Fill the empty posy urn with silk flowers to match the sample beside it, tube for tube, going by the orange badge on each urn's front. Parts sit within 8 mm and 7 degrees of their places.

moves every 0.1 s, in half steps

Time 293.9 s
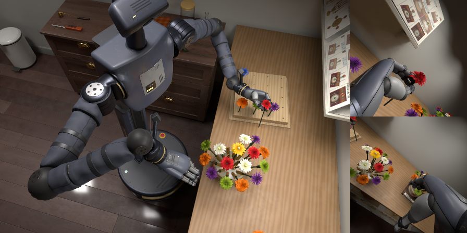C558 R495709324500600500598500480096t515488623i521606624m504606625r487607622l472604602e399686306 L597755417506487401400501494004t515463624i524443625m507444625r490458557l478458551e544727527

L390502439499494492500e452570482
L391500435499494492500e447578474
L393496431499496492500
L396490428501496492500
L401488428501496492500
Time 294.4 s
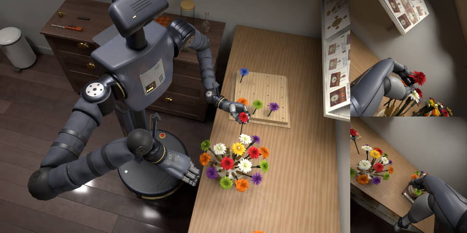C558 R495709324500600500598500480096t515488623i521606624m504606625r487607622l472604602e399686306 L569754399511486402401507488004t515463624i524443625m507444625r490458557l478458551e530748519

L413490430501498492500
L431498438
L449510450498500496500
L470518466
L486520480
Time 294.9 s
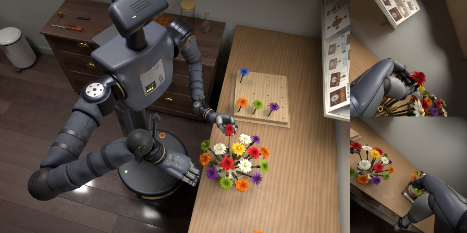C558 R495709324500600500598500480096t515488623i521606624m504606625r487607622l472604602e399686306 L552755384512485402402511486004t515463624i524443625m507444625r490458557l478458551e518761505

L497516492
hold
hold
hold
L502502502
L502508502498500498500
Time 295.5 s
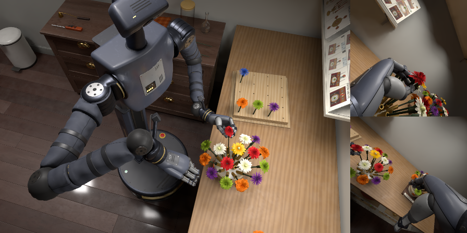C558 R495709324500600500598500480096t515488623i521606624m504606625r487607622l472604602e399686306 L552757383512485402402512486004t515463624i524443625m507444624r490458557l478458551e518761504

L502510502
L502510500498500498500
L502510498
L502512496
L500512496
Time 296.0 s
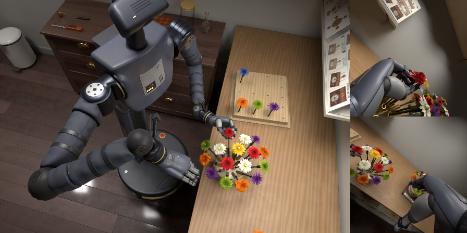C558 R495709324500600500598500480096t515488623i521606624m504606625r487607622l472604602e399686306 L552760383512484402402513486004t515463624i524444625m507444624r490458557l478458551e519762503

L500510496
L500512498
L502512498
L502510498
L500510496
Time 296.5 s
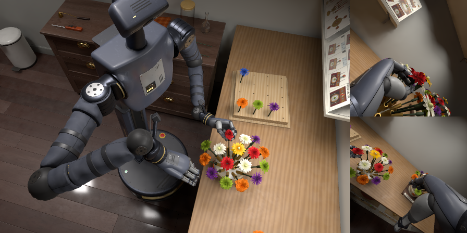C558 R495709324500600500598500480096t515488623i521606624m504606625r487607622l472604602e399686306 L553763382512484402402513486004t515463624i524444625m507444624r490458557l478458551e519762502

L500512496
L500512496
L502510498
L502510498
L502510498e507500495
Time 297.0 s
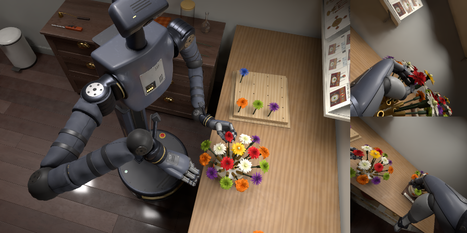C558 R495709324500600500598500480096t515488623i521606624m504606625r487607622l472604602e399686306 L553766381512484402402513486004t515463624i524444625m507444624r490458557l478458551e519763501

L500510496e507500493
L500510498
L500506498
hold
hold
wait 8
